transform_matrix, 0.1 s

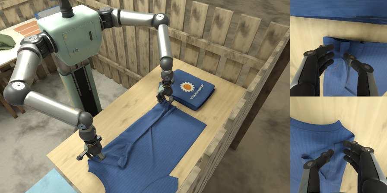R 578 -300 55, -1 0 -100, -98 -21 1, 24, tips 0 -22 145, 23 20 147, 0 20 146, -23 20 147. L 572 261 48, 0 0 -100, 100 9 0, 23, tips 0 21 145, 23 -20 147, 0 -20 147, -23 -20 147. Base. Camera 1139 -469 1056, -50 48 -72, 71 71 -2
right matrix: 0.210 -0.978 -0.007 0.578 -0.978 -0.210 -0.001 -0.300 -0.001 0.008 -1.000 0.055; gripper: 0.024; thumb: 0.000 -0.022 0.145; index: 0.023 0.020 0.147; middle: 0.000 0.020 0.146; ring: -0.023 0.020 0.147
left matrix: -0.089 0.996 0.002 0.572 0.996 0.089 0.001 0.261 0.000 0.002 -1.000 0.048; gripper: 0.023; thumb: 0.000 0.021 0.145; index: 0.023 -0.020 0.147; middle: 0.000 -0.020 0.147; ring: -0.023 -0.020 0.147
base: 0.000 0.000 0.000

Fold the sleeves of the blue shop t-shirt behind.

right matrix: 0.154 -0.988 -0.008 0.570 -0.988 -0.154 0.001 -0.309 -0.002 0.008 -1.000 0.050; middle: 0.000 0.020 0.147
left matrix: -0.090 0.996 0.003 0.570 0.996 0.090 0.004 0.261 0.003 0.004 -1.000 0.044
